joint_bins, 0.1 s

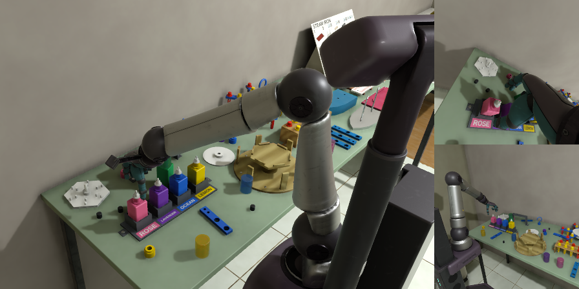R joints -31 14 -7 108 -45 34 74, 530 147 151, 5 -1 -100, 96 -28 5, 78, tips 15 0 124, 23 93 126, 6 93 125, -10 41 66, -21 39 60. Torso joints 606. Base. Camera -188 667 880, 54 -63 -56, -74 -67 5

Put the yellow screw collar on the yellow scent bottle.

138 122 136 134 144 116 95 160 128 133 128 128 124 128 128 124 128 128 128 128 128 128 128 128 128 128 128
